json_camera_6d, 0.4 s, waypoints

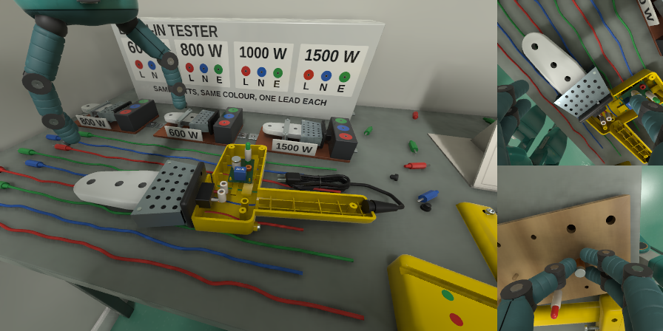R 422 147 153, -12 74 66, -38 58 -72, 6, tips 0 -13 146, 12 8 147, -12 12 147. L -147 -68 236, 0 77 64, 77 -40 49, 110, tips 0 64 146, 12 -63 147, -12 -63 147. Base. Head 14 40. Camera 248, 0 -77 -64
{"right": {"position": [0.422, 0.147, 0.153], "rotation": [0.916, 0.341, -0.213, -0.383, 0.577, -0.722], "gripper": 0.006, "thumb": [0.000, -0.013, 0.146], "index": [0.012, 0.008, 0.147], "middle": [-0.012, 0.012, 0.147]}, "left": {"position": [-0.147, -0.068, 0.236], "rotation": [-0.632, -0.492, 0.599, 0.775, -0.404, 0.486], "gripper": 0.110, "thumb": [0.000, 0.064, 0.146], "index": [0.012, -0.063, 0.147], "middle": [-0.012, -0.063, 0.147]}, "base": [0.000, 0.000, 0.000], "head": [0.237, 0.697]}

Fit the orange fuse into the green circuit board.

{"right": {"position": [0.422, 0.147, 0.154], "rotation": [0.918, 0.334, -0.212, -0.378, 0.580, -0.721], "gripper": 0.000, "thumb": [0.000, -0.004, 0.142], "index": [0.012, 0.003, 0.144], "middle": [-0.012, 0.004, 0.144]}, "left": {"position": [-0.147, -0.068, 0.237], "rotation": [-0.632, -0.492, 0.599, 0.775, -0.404, 0.486], "gripper": 0.109, "thumb": [0.000, 0.064, 0.145], "index": [0.012, -0.063, 0.147], "middle": [-0.012, -0.063, 0.147]}, "base": [0.000, 0.000, 0.000], "head": [0.227, 0.696]}
